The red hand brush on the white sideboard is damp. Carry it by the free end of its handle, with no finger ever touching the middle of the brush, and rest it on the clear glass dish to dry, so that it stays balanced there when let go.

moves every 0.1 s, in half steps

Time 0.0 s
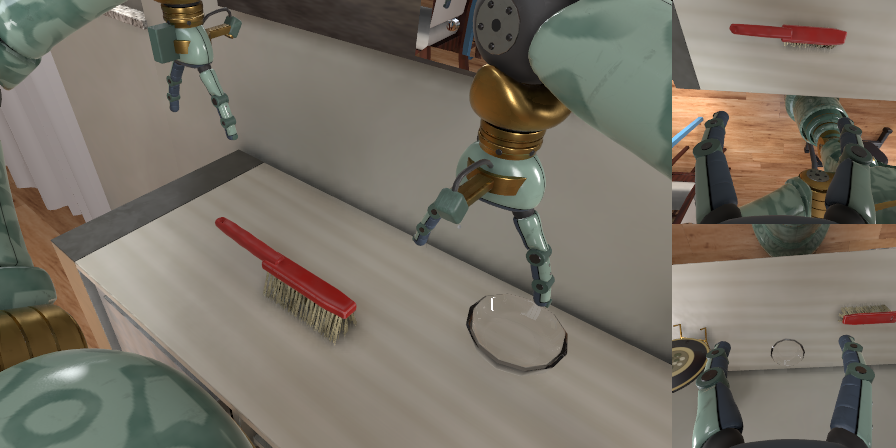C538 R527561315500600500424500565083t500451596i500549597e553533259 L465558369500600500576500435083t500550596i500451597e411545353

R500498497 L500498497
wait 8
L499500498502502499500t500499500i500501500
L497506505505508496500t500497501i500505502
L496514514508516493500t500490503i500515504
L494520521509524492500t500496501i500504501
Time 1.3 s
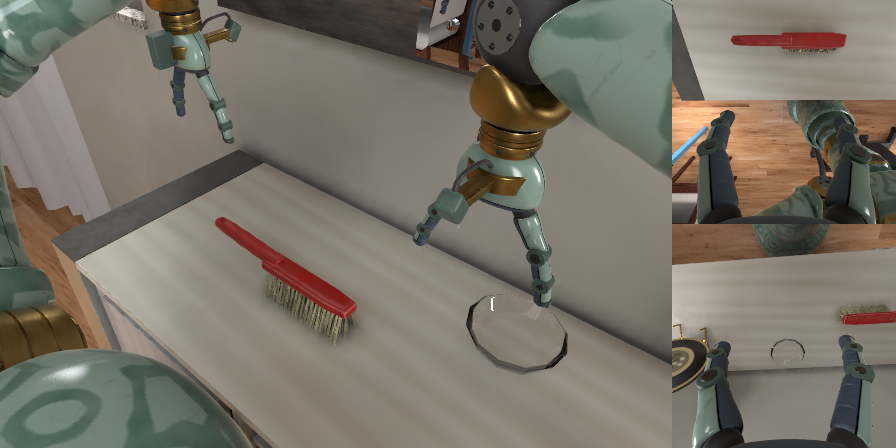C538 R527561315500600500424500565083t500451596i500549597e553533259 L464561372504600503570500429075t500544598i500458599e410547353

L494526527511528488500t500489503i500517503e486536512
L493528528512530487500t500502498i500497497
L493528528512530487500t500501498i500497497
L493528528509530486500t500502497i500494497
L493530528508532485500t500497497i500500496
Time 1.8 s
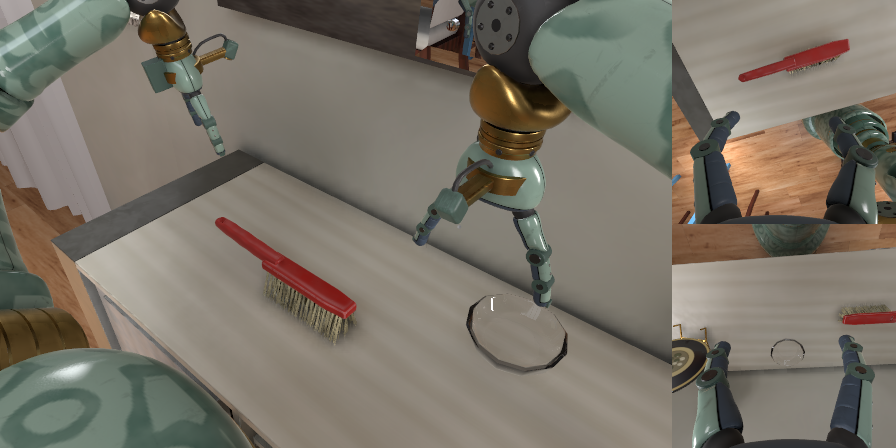C538 R527561315500600500424500565083t500450596i500549597e553533259 L462569380519598510547500412072t500542597i500459597e404557355

L491532526507532483500t500495495i500503495
L491532526507530483500t500495495i500504495
L491532526507530483500t500496495i500504495
R500500497 L493532525505532482500t500495501i500508501
L493532525504532483500t500500499i500502497
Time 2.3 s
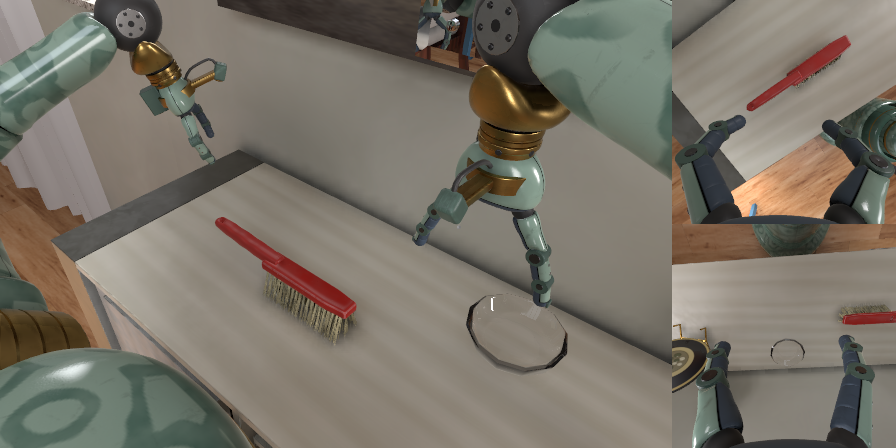C538 R527561315500600500424500565083t500450596i500549597e553533259 L461579388537593507518500402057t500534592i500467593e398566353

L493534525504530483500t500498496i500504495
L496536522503530482500t500499496i500501495
L494536521500532482500t500494494i500503495
L494536521498532483500t500497497i500503497
L496536520498532483500t500492496i500504497
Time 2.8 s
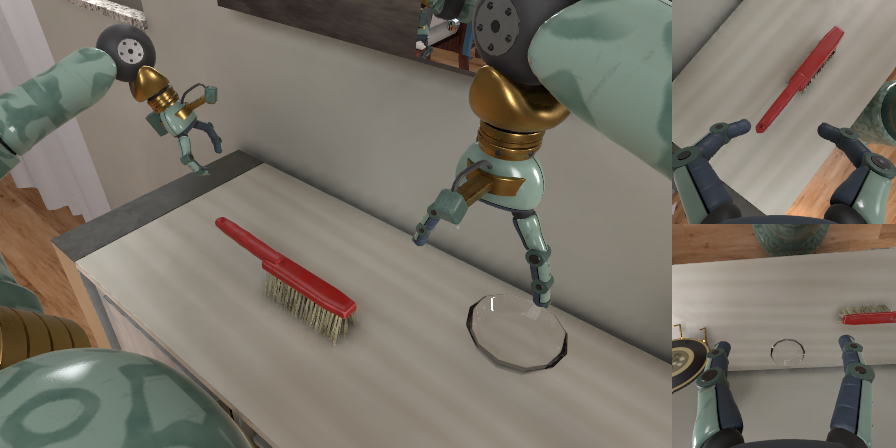C538 R527561315500600500424500565083t500451596i500549597e553533259 L459589395553585493488499401048t500530586i500472586e396571352

L496538517498532483500t500494498i500504498
L496538517498530483500i500504499
L498540515495530483500t500494499i500504499
L499540511495532483500t500492498i500509498
L499540508494532484500t500499500i500504499
